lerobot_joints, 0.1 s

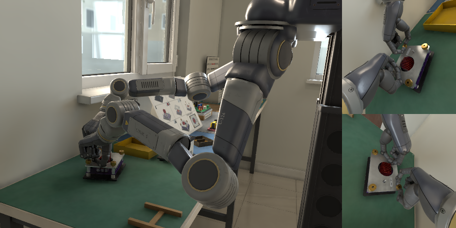R joints -10 66 -58 32 80 -60 -53, 584 126 42, 0 0 -100, 16 99 0, 0, tips 11 37 106, 27 56 108, 7 45 70, -10 42 62, -22 40 56. L joints 68 36 -81 98 36 -59 0, 522 213 38, 11 -3 -99, -94 33 -12, 0, tips 17 -41 104, 20 -51 106, 7 -45 63, -10 -43 56, -22 -42 51. Torso joints 537. Base. Camera 6 882 386, 38 -90 -21, -92 -40 5
{"right_j1.pos": -10.0, "right_j2.pos": 66.2, "right_j3.pos": -58.5, "right_j4.pos": 31.8, "right_j5.pos": 80.3, "right_j6.pos": -59.7, "right_j7.pos": -52.9, "right_grip.pos": 0, "right_thumb_x.pos": 10.9, "right_thumb_y.pos": 37.3, "right_thumb_z.pos": 105.9, "right_index_x.pos": 26.7, "right_index_y.pos": 56.0, "right_index_z.pos": 107.9, "right_middle_x.pos": 6.8, "right_middle_y.pos": 44.9, "right_middle_z.pos": 69.6, "right_ring_x.pos": -9.5, "right_ring_y.pos": 41.5, "right_ring_z.pos": 62.3, "right_little_x.pos": -21.8, "right_little_y.pos": 40.2, "right_little_z.pos": 56.3, "left_j1.pos": 67.9, "left_j2.pos": 36.2, "left_j3.pos": -80.6, "left_j4.pos": 98.2, "left_j5.pos": 36.4, "left_j6.pos": -58.5, "left_j7.pos": 0.0, "left_grip.pos": 0, "left_thumb_x.pos": 16.7, "left_thumb_y.pos": -41.1, "left_thumb_z.pos": 103.6, "left_index_x.pos": 19.6, "left_index_y.pos": -51.2, "left_index_z.pos": 105.7, "left_middle_x.pos": 6.6, "left_middle_y.pos": -45.2, "left_middle_z.pos": 62.7, "left_ring_x.pos": -10.1, "left_ring_y.pos": -42.7, "left_ring_z.pos": 56.0, "left_little_x.pos": -22.0, "left_little_y.pos": -42.1, "left_little_z.pos": 50.7, "t1.pos": 537.0, "forward.pos": 0.0, "left.pos": 0.0, "turn_left.pos": 0.0}

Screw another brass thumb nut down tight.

{"right_j1.pos": -10.4, "right_j2.pos": 66.4, "right_j3.pos": -58.3, "right_j4.pos": 30.9, "right_j5.pos": 80.5, "right_j6.pos": -59.7, "right_j7.pos": -53.4, "right_grip.pos": 0, "right_thumb_x.pos": 18.2, "right_thumb_y.pos": 45.0, "right_thumb_z.pos": 101.7, "right_index_x.pos": 21.9, "right_index_y.pos": 47.2, "right_index_z.pos": 102.9, "right_middle_x.pos": 6.7, "right_middle_y.pos": 44.8, "right_middle_z.pos": 69.7, "right_ring_x.pos": -9.5, "right_ring_y.pos": 41.5, "right_ring_z.pos": 62.0, "right_little_x.pos": -21.6, "right_little_y.pos": 40.2, "right_little_z.pos": 56.4, "left_j1.pos": 67.8, "left_j2.pos": 35.8, "left_j3.pos": -81.2, "left_j4.pos": 96.7, "left_j5.pos": 35.9, "left_j6.pos": -58.1, "left_j7.pos": -0.5, "left_grip.pos": 0, "left_thumb_x.pos": 18.1, "left_thumb_y.pos": -45.9, "left_thumb_z.pos": 103.7, "left_index_x.pos": 20.6, "left_index_y.pos": -45.1, "left_index_z.pos": 104.0, "left_middle_x.pos": 6.6, "left_middle_y.pos": -44.8, "left_middle_z.pos": 63.4, "left_ring_x.pos": -10.4, "left_ring_y.pos": -42.6, "left_ring_z.pos": 56.1, "left_little_x.pos": -21.7, "left_little_y.pos": -42.1, "left_little_z.pos": 50.5, "t1.pos": 536.1, "forward.pos": 0.1, "left.pos": 0.0, "turn_left.pos": 0.0}
